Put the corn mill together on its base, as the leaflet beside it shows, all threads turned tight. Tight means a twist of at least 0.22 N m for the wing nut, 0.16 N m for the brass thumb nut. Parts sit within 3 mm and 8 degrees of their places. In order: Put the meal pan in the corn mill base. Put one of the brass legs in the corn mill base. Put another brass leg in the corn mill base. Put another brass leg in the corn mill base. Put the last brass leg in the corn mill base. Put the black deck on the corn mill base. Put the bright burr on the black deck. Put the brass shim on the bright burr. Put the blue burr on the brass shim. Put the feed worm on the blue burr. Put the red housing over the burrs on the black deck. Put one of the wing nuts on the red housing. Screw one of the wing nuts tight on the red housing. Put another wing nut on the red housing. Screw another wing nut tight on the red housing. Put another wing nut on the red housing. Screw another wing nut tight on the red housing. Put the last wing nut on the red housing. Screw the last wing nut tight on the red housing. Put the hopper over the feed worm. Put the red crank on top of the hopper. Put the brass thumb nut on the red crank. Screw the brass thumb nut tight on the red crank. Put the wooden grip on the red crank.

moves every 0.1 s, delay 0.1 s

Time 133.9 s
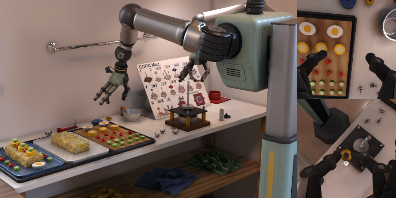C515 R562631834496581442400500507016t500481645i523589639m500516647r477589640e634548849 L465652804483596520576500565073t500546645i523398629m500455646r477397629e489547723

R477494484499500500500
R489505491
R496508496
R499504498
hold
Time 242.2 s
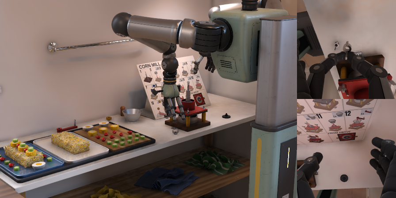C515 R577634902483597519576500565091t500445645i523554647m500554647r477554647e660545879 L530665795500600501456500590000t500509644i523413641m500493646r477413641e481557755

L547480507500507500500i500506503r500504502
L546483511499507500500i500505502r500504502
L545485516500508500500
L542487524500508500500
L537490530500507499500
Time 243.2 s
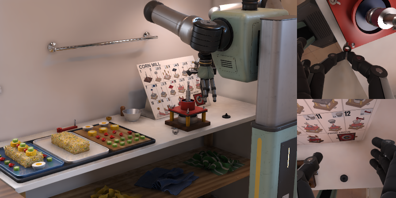C515 R577635902483597519576500565091t500445645i523554647m500554647r477554647e659545880 L572651822500600500480500598000t500509644i523422645m500493646r477421645e513548791

L504511506501501500500
L500507501
L500503499
hold
hold
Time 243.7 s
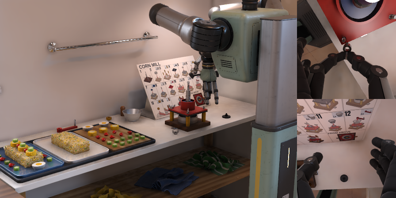C515 R577635902483597519576500565091t500445645i523554647m500554647r477554647e659545880 L575656827500600500482500598000t500509644i523422645m500493646r477421645e518552794

hold
L498503496496500499500
L497506494492500499500
L498507495493500499500
L499508497496500500500
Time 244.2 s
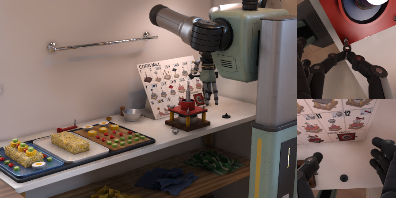C515 R577635902483597519576500565091t500445645i523554647m500554647r477554647e659545880 L575657826501600494482506598000t500509644i523422645m500493646r477421645e518553794

L500508498
L500507499
L499507498
L499507498
L500504499
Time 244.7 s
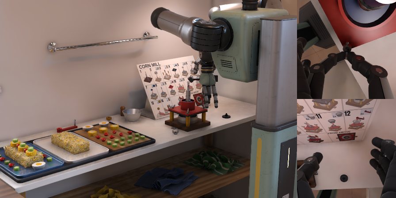C515 R577635902483597519576500565091t500445645i523554647m500554647r477554647e659545880 L574662825501600491482509598000t500509644i523422645m500493646r477421645e519556795

hold
hold
Lt500492496m500514493r500501500
Lt500497499m500505498
Lt500501500m500499500r500499500
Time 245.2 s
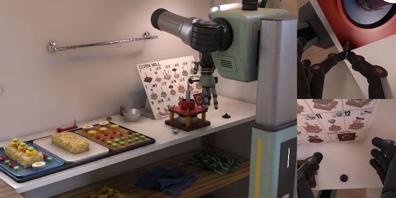C515 R577635902483597519576500565091t500445645i523554647m500554647r477554647e659545879 L574663825501600491482509598000t500509644i523422645m500493646r477422645e519557796

Lr500499500
Lt500501500
Lt500501500m500500499
Lt500503499m500498499
Lt500507500i500492496m500493500r500492496
Lt500510500i500487493m500490500r500486492
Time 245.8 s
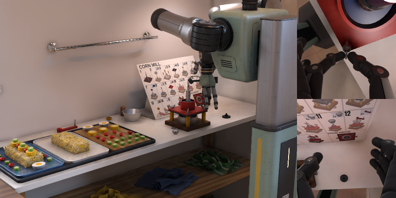C515 R577635902483597519576500565091t500445645i523554647m500554647r477554647e659545879 L574663826501600491482509598004t500512644i523422645m500490646r477421645e519557796

Lt500512500i500486492m500488500r500486492
Lt500513500i500487492m500488500r500489492
Li500490493r500491493
Li500491493r500492494
Lr500494495
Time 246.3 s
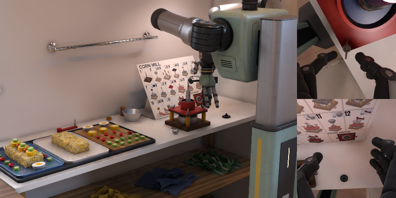C515 R577635902483597519576500565091t500445645i523554647m500554647r477554647e659545879 L574663826501600491482509598035t500527645i523403633m500474646r477403634e519557796

L500500498r500497497
L499500496502500500500r500498498
L498500494503500500500i500499499r500496496
L497500494504500500500r500496496
L498500494505500500500
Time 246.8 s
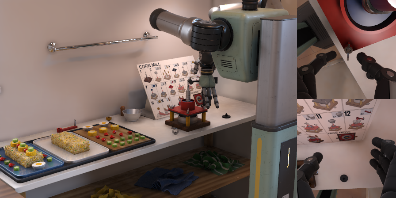C515 R577635902483597519576500565091t500445645i523554647m500554647r477554647e659545879 L574663824501600495482505598038t500529645i523398629m500473646r477400632e517557794

L503500494504500500500
L510499495504500501500
L515497494
L517496491
L512498485
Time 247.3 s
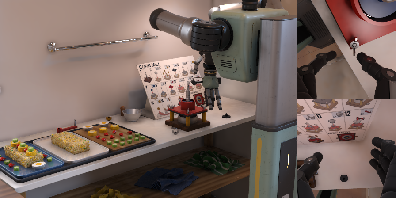C515 R577635902483597519576500565091t500445645i523554647m500554647r477554647e659545880 L578663822500600500482500598038t500529645i523398629m500473646r477401632e518557795

L505500479
L495501481
L486503484
L480503488
L478501492
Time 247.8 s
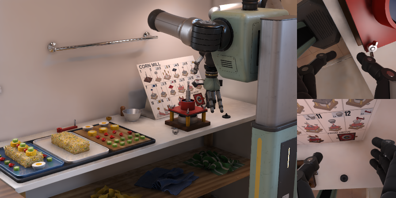C515 R577635902483597519576500565091t500445645i523554647m500554647r477554647e659545880 L577664813500600500482500598038t500529645i523398629m500473646r477401632e516558794

L478499500e484495489
L482499510e490495493
L491499517e498498499
L500499521e507501505
L511500518e513501509
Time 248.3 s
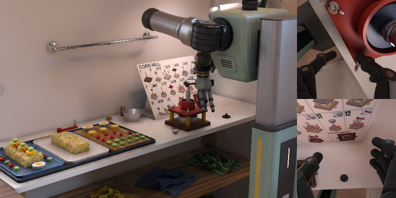C515 R577634902483597519576500565091t500445645i523554647m500554647r477554647e659545880 L568664817500600500482500598036t500526644i523398629m500473646r477401632e510556790

L519500511t500503501
L523499500t500503501
L522499489t500502501
L513499479
L502499475
